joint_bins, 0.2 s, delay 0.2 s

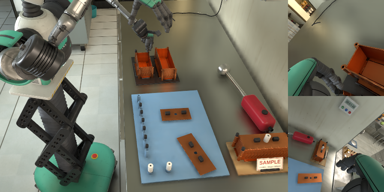R joints 123 34 -73 83 -96 103 -132, 480 -131 578, 0 0 -100, 100 0 0, 96, tips 15 -12 123, 21 106 124, 4 106 125, -13 107 122, -28 104 102. L joints 85 82 -108 113 45 -85 119, 390 462 94, 0 0 -100, -21 -98 0, 7, tips 15 -34 125, 24 -54 125, 6 -57 126, -10 -43 56, -22 -42 51. Torso joints 385. Base. Camera 596 -900 990, -12 72 -68, 98 18 1

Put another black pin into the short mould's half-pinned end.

128 128 128 128 128 128 128 255 128 128 128 128 128 128 128 128 128 128 128 128 128 128 128 132 131 134 136 132 119 122 71 128 136 128 128 118 128 128 119 127 128 130 130 128 128 130 128 128 128 128
